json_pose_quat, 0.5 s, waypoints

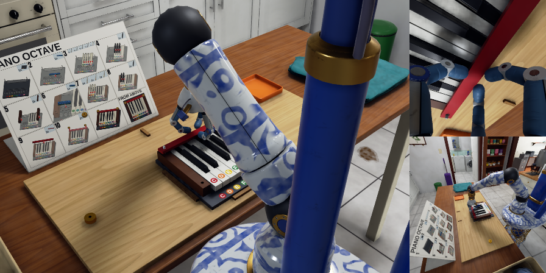R 524 -151 66, 5 1 -100, 100 0 5, 25, tips 0 -23 132, 15 11 131, -15 11 131. Base. Camera -242 447 765, 62 -51 -59, -65 -76 -2
{"arm": {"position": [0.524, -0.151, 0.066], "rotation": [0.016, 0.708, 0.706, 0.020], "gripper": 0.025, "thumb": [0.000, -0.023, 0.132], "index": [0.015, 0.011, 0.131], "middle": [-0.015, 0.011, 0.131]}, "base": [0.000, 0.000, 0.000]}

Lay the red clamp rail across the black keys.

{"arm": {"gripper": 0.039, "thumb": [0.000, -0.027, 0.133], "index": [0.024, 0.014, 0.133], "middle": [-0.024, 0.014, 0.132]}}
